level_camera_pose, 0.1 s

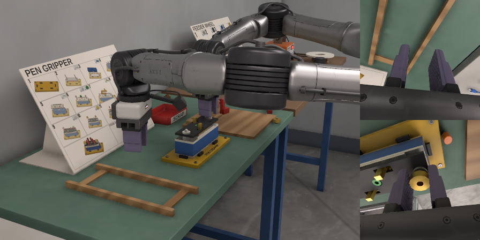R 82 414 1309, 0 100 0, 57 0 82, 25. L -101 380 962, 0 100 0, -22 0 -98, 31. Base. Camera 518, 0 32 95, 100 0 0
R521604577500600500557500582025 L475595491500600500478500402031 B500500500

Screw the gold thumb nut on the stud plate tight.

R521604577500600500588500547017
